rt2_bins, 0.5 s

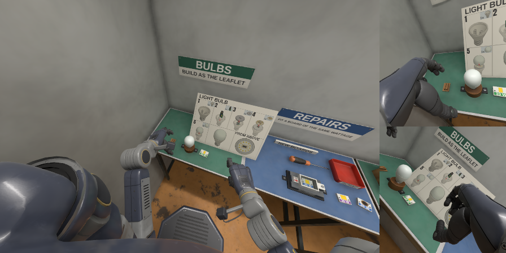R 331 -106 153, 45 13 -88, 85 25 47, 20, tips 16 22 106, 17 71 107, 6 44 74, -10 40 66, -22 39 59. L 401 178 178, 29 -29 -91, -92 -34 -18, 88, tips 15 5 124, 24 -98 126, 6 -98 125, -10 -40 66, -21 -39 59. Base. Camera 105 16 704, 61 14 -78, 22 -98 0

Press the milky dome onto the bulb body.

1 128 128 128 128 128 128 202 128 128 128 128 128 128 128 128 128 128 128 128 128 128 128 128 128 128 128 128 128 20 128 128 128 128 128 128 128 128 128 128 128 128 128 128 128 128 128 128
